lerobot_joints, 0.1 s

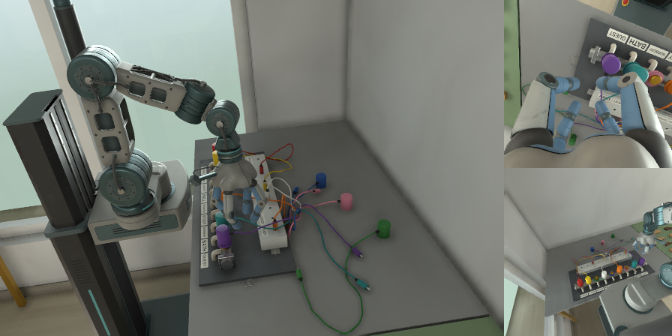R joints 92 -87 -7 132 11 52 -76, 319 -233 155, 3 -12 -99, 47 88 -9, 46, tips 0 -33 157, 33 0 157, 0 33 157, -32 0 157. Torso joints 581. Base. Camera 291 -1046 782, 7 85 -52, 98 -14 -10
{"j1.pos": 91.8, "j2.pos": -87.1, "j3.pos": -7.1, "j4.pos": 131.8, "j5.pos": 11.1, "j6.pos": 52.2, "j7.pos": -75.9, "grip.pos": 29, "thumb_x.pos": 0.0, "thumb_y.pos": -32.6, "thumb_z.pos": 157.3, "index_x.pos": 33.1, "index_y.pos": 0.0, "index_z.pos": 157.4, "middle_x.pos": 0.0, "middle_y.pos": 32.7, "middle_z.pos": 157.0, "ring_x.pos": -32.4, "ring_y.pos": 0.0, "ring_z.pos": 157.2, "t1.pos": 581.4, "forward.pos": 0.0, "left.pos": 0.0, "turn_left.pos": 0.0}

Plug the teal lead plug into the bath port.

{"j1.pos": 84.5, "j2.pos": -85.9, "j3.pos": -0.8, "j4.pos": 127.1, "j5.pos": 23.6, "j6.pos": 47.3, "j7.pos": -101.6, "grip.pos": 29, "thumb_x.pos": 0.0, "thumb_y.pos": -32.9, "thumb_z.pos": 156.8, "index_x.pos": 32.8, "index_y.pos": 0.0, "index_z.pos": 157.5, "middle_x.pos": 0.0, "middle_y.pos": 33.4, "middle_z.pos": 157.1, "ring_x.pos": -32.2, "ring_y.pos": 0.0, "ring_z.pos": 157.2, "t1.pos": 581.5, "forward.pos": 0.0, "left.pos": 0.0, "turn_left.pos": 0.0}
